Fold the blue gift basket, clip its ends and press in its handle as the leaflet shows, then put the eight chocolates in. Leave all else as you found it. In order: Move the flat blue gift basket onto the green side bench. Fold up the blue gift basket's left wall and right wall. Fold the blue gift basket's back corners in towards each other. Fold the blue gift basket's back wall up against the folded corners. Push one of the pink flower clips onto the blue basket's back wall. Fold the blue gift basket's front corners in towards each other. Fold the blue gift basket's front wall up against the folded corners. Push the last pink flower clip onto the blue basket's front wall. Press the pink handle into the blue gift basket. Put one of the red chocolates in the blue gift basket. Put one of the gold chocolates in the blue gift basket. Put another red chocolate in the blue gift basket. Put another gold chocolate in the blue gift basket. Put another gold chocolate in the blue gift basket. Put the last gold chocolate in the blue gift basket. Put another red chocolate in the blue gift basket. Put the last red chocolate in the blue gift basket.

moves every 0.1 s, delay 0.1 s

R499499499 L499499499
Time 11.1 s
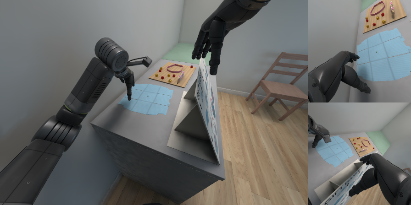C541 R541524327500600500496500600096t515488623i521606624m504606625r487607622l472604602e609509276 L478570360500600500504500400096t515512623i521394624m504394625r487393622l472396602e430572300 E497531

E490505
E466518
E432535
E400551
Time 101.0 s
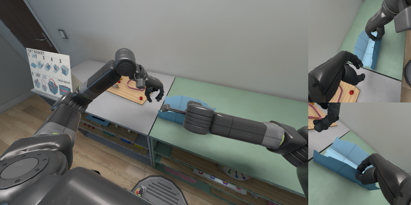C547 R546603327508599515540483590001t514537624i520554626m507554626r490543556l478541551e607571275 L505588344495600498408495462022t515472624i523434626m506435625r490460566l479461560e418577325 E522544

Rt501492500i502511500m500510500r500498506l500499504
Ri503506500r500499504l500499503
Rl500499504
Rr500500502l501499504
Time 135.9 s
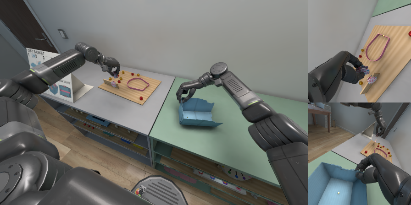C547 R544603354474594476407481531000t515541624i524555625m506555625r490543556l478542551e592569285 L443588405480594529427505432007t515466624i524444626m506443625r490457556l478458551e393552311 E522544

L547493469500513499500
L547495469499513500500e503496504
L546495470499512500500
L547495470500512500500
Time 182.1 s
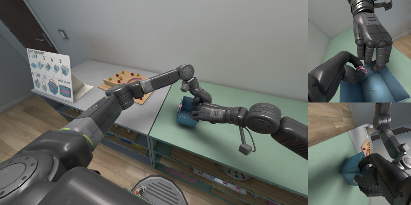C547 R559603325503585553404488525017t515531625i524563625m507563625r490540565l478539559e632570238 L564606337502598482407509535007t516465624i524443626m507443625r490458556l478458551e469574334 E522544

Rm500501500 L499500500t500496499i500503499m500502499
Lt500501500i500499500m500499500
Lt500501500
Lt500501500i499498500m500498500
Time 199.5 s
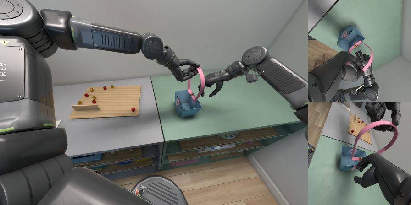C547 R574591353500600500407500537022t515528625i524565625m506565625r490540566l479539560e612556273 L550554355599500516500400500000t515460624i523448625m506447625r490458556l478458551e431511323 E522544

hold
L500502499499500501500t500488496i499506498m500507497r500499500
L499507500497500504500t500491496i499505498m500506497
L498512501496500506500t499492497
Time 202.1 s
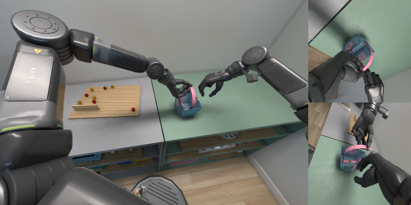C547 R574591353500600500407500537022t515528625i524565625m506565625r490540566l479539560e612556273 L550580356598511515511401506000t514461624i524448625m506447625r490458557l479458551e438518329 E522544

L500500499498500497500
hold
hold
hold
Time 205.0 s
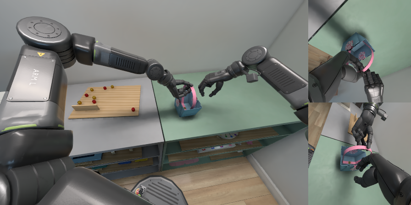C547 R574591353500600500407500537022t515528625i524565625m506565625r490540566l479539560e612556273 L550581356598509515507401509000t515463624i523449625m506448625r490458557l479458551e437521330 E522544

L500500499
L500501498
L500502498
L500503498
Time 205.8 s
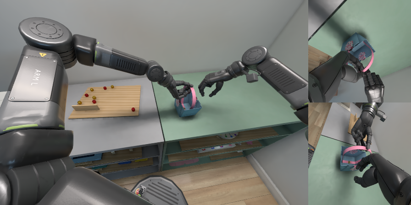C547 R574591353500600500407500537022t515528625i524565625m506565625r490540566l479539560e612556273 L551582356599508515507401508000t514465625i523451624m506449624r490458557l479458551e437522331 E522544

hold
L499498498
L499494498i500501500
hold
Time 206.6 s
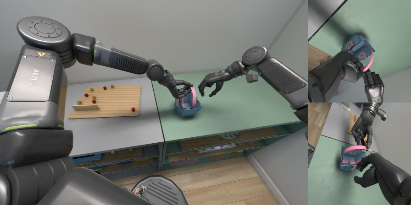C547 R574591353500600500407500537022t515528625i524565625m506565625r490540566l479539560e612556273 L550581356598509515507401509000t514464624i524450625m506449625r490458557l479458551e437521330 E522544

hold
hold
L499499500
hold
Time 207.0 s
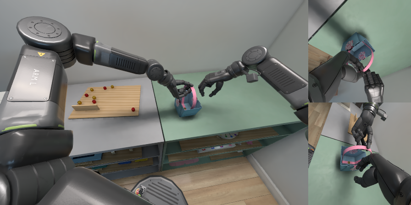C547 R574591353500600500407500537022t515528625i524565625m506565625r490540566l479539560e612556273 L550581356598509515507401509000t514464624i524450625m506449625r490458557l479458551e437521330 E522544

hold
hold
L500500499
L499501500
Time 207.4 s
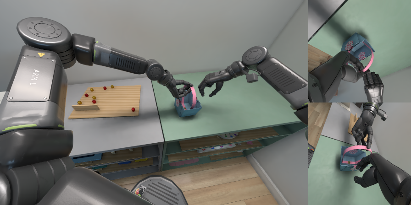C547 R574591353500600500407500537022t515528625i524565625m506565625r490540566l479539560e612556273 L550581356598508515507401509000t514464624i524450625m506449625r490458557l479458551e437522330 E522544

L499503500t501493498i499503498m500503498e502501501
L499503500e502501501
L500503499e503501501
L500505498
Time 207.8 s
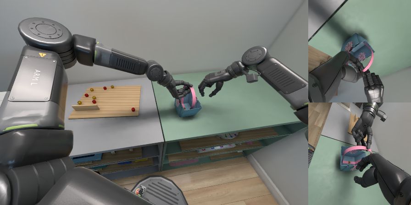C547 R574591353500600500407500537022t515528625i524565625m506565625r490540566l479539560e612556273 L550582357599508515507401508000t514464624i523450624m506449624r490458557l479458551e437522330 E522544

hold
Lt502491498i500501500m500500501
L499503499m500499501
Lt502489497
hold
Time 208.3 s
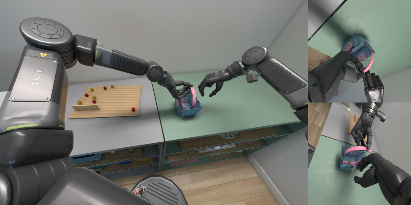C547 R574591353500600500407500537022t515528625i524565625m506565625r490540566l479539560e612556273 L550583357599508515507401508001t515467625i523452624m506450624r490458557l479458551e437522331 E522544

L499500498t501488497
L499496498
L499494498
Lt501491497m500501499
L500497499i499503499
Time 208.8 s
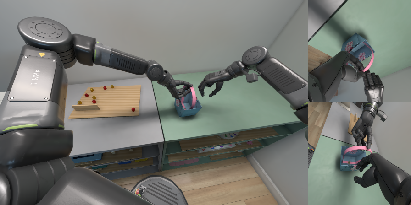C547 R574591353500600500407500537022t515528625i524565625m506565625r490540566l479539560e612556273 L550582357598509515507401509000t515464625i524450625m506448625r490458557l479458551e437521330 E522544

hold
hold
L501499497
L502500496
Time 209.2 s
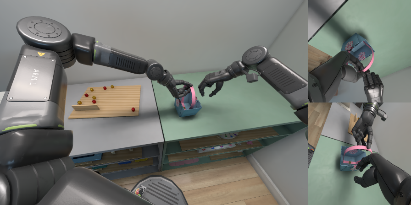C547 R574591353500600500407500537022t515528625i524565625m506565625r490540566l479539560e612556273 L550581356598509515507401509000t515464624i523450625m506448624r490458557l479458551e437521330 E522544

L502501496
L501502498
L500503499
L500504499
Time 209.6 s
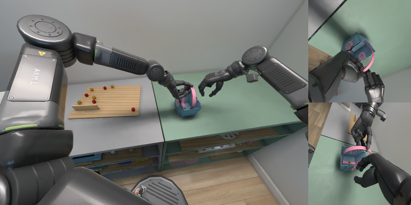C547 R574591353500600500407500537022t515528625i524565625m506565625r490540566l479539560e612556273 L551582356598508515507401509000t515464624i523450625m506448624r490458557l479458551e438521330 E522544

hold
hold
L499503499
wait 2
L499498498
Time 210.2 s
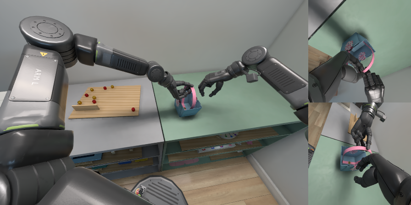C547 R574591353500600500407500537022t515528625i524565625m506565625r490540566l479539560e612556273 L551583356599508515507401508000t515466625i523452624m506450624r490458557l479458551e438521330 E522544

L499494498
L500494498
Lt501493498
Li499503499m500502499
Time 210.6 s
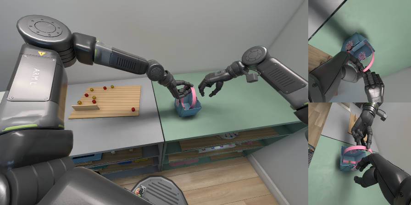C547 R574591353500600500407500537022t515528625i524565625m506565625r490540566l479539560e612556273 L551581356598508515507401509000t515464624i523451624m506449624r490458557l479458551e437520330 E522544

hold
hold
L500500498
L501501497
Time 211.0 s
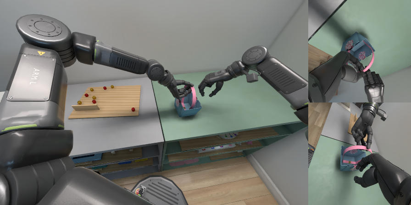C547 R574591353500600500407500537022t515528625i524565625m506565625r490540566l479539560e612556273 L551581356598509515507401509000t515464624i523451625m506449624r490458557l479458551e438520330 E522544

L501502497
L501503497
L500504498
L500504499
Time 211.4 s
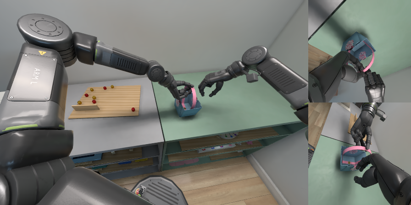C547 R574591353500600500407500537022t515528625i524565625m506565625r490540566l479539560e612556273 L551582355598508515507401509000t515464624i523451625m506449624r490458557l479458551e438520330 E522544

hold
hold
Lt501492498
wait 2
L497502500t502485496i499505498m499504498r500500501l500501501
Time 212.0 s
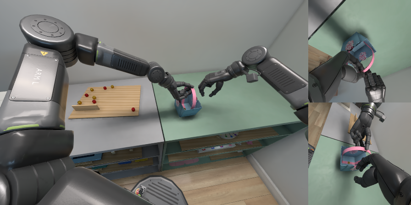C547 R574591353500600500407500537022t515528625i524565625m506565625r490540566l479539560e612556273 L551583355599508515507401509000t515465625i523452624m506449624r490458557l479458551e439521330 E522544

L494504502t503476491i498509495m499509495
L495506502t504471488i497511494m499510494
L498507500t504471487i497511494r500499499l500499499
L499509499t504470487m500508495
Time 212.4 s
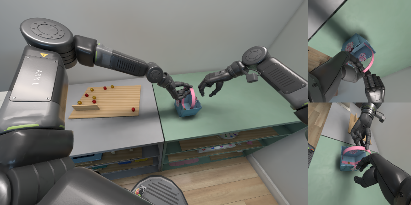C547 R574591353500600500407500537022t515528625i524565625m506565625r490540566l479539560e612556273 L550584356599507515506401508000t515465625i523453623m505452623r490458558l478459552e437522331 E522544

L498510498i496510495m500508496
L498511499i495508496m500506497r500500499
L498512499
L498512498t504467486i497506497m500506496
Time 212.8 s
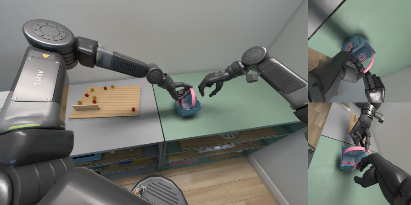C547 R575591353500600500407500537022t515528625i524565625m506565625r490540566l479539560e612556274 L550585357599507515505400508000t515467625i523455623m505454622r490457556l478458551e438523331 E522544

L498511498
hold
Li498506497
hold
L498506498t504469488i499505498m500504498
L499498498t504471489i499503498m500503498
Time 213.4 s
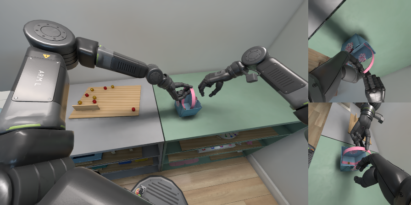C547 R575591353500600500407500537022t515528625i524565625m506565625r490540566l479539560e612556274 L550585357599506515505400507000t514468625i522456622m505454622r490457556l478458551e438523332 E522544

L499492498t503473490m500502499
L499490498t503475491i499504498m500504498
L499488498t502480493i499507497m499507496
L500487498t502482494
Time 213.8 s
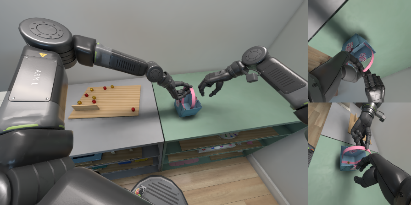C547 R574591353500600500407500537022t515528625i524565625m506565625r490540566l479539560e612556273 L550583356598508515507401509000t515464625i522451624m506450624r490457556l478458551e437522330 E522544

L500489498
Lm500507496
hold
hold
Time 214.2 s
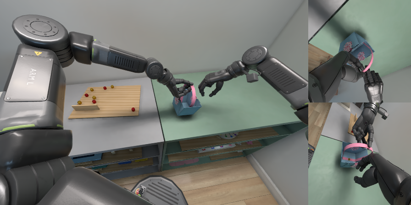C547 R574591353500600500407500537022t515528625i524565625m506565625r490540566l479539560e612556273 L550579356598508515507401509000t514465625i523452624m505451623r490457556l478458551e436520330 E522544

hold
hold
L486497504500501499500
L473495510501501498500
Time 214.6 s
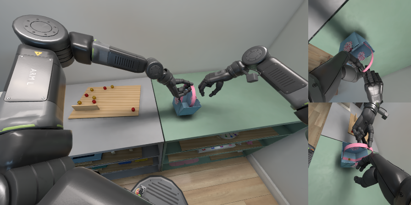C547 R574591353500600500407500537022t515528625i524565625m506565625r490540566l479539560e612556273 L550580356598508515507401509000t515465625i523452624m505451623r490457556l478458551e436520329 E522544

L463496514501501497500
L464499513501501496500
L465503513501501496500t502482494e466525492
L466506512501500497500e471522491
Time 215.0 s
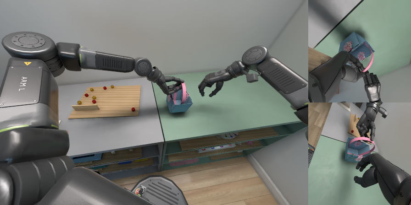C547 R574591353500600500407500537022t515528625i524565625m506565625r490540566l479539560e612556273 L538578361599505514504400508000t515465625i523453624m505451623r490457556l478458551e422529328 E522544

L467509512501500497500e472524490
L470512510501501497500e477523491
L481511507e486518495
L493506502t502486496i498506498m500505498e497508499
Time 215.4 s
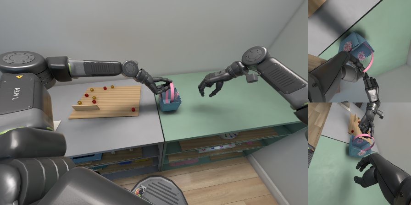C547 R574591353500600500407500537022t515528625i524565625m506565625r490540566l479539560e612556273 L524582367599500513499400507000t515465625i523453624m505451623r490457556l478458551e410539324 E522544

L500503499t501495499i499502499m500502499
Lt500500499i500499500m500499500
Lt500500499i501497500m500497500
Lt500500499i501497500m500497500
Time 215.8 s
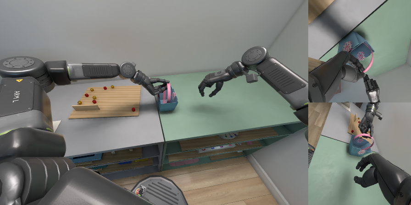C547 R575591353500600500407500537022t515528625i524565625m506565625r490540566l479539560e612556273 L522584367599499513498400506000t514468626i523453623m505452622r490457556l478458551e409541324 E522544

Lt500500499i501496501m500496501
Lt500502500i501492501m500493501r500501501l500501501
Lt501507499i501485501m500487502r500502504l500500503
Lt501508499i500486501m501487502r500501503l500501504
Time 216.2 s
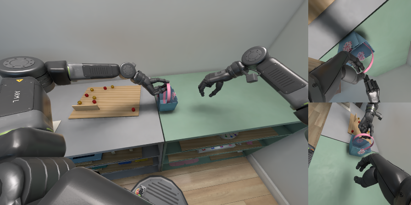C547 R574591353500600500407500537022t515528625i524565625m506565625r490540566l479539560e612556273 L522585367599499513499400506008t514470625i524448624m505447623r490457556l478458551e409541324 E522544

Lt501504499i500490501m501490501r500501507l501503504
Lt500499500i499495501m501495501r500501505l501502505
Lr500501505
hold
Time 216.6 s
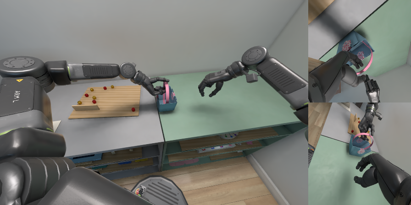C547 R574591353500600500407500537022t515528625i524565625m506565625r490540566l479539560e612556273 L522585367599500513499400506027t515476624i524434625m506434625r490459563l478461556e409541324 E522544

Lr500500502l500500502
hold
hold
L489498497
L478497495
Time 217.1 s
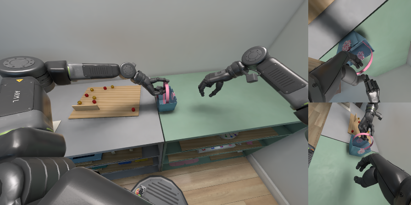C547 R574591353500600500407500537022t515528625i524565625m506565625r490540566l479539560e612556273 L522584367599500513499400506026t515474624i523433626m506433625r490460566l478461560e409541324 E522544

L470497494
L469497495500501501500t500502500i500498500m500498500
L461499501499505508500
L453499507499510515500
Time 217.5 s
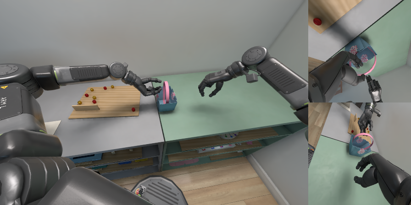C547 R575591353500600500407500537022t515528625i524565625m506565625r490540566l479539560e613556273 L510584366599501512500400507028t515475624i523432626m506432625r490460566l478461560e401543318 E522544

L448499511500512520500e496491494
L446500512500513521500
L447500511501513522500
L448501510501513521500
